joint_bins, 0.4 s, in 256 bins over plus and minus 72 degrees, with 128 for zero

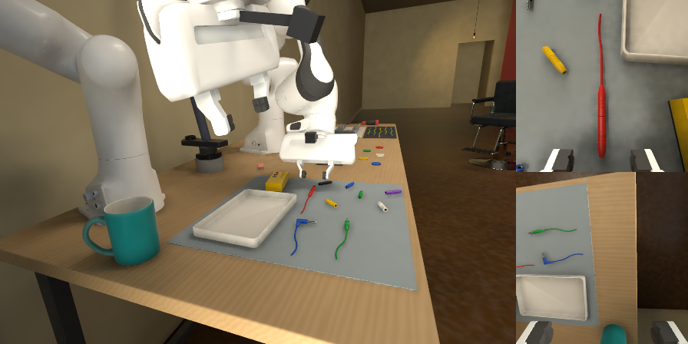R joints 61 -60 -77 144 -56 61 -161, 489 -472 245, 15 16 -98, 8 -99 -15, 80. L joints 50 30 2 125 110 14 45, 417 -57 42, 10 -53 -84, -98 -18 0, 46. Camera 685 -758 270, -52 81 -28, 85 52 -6

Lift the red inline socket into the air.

128 128 128 128 128 128 128 255 129 136 128 120 131 127 126 71
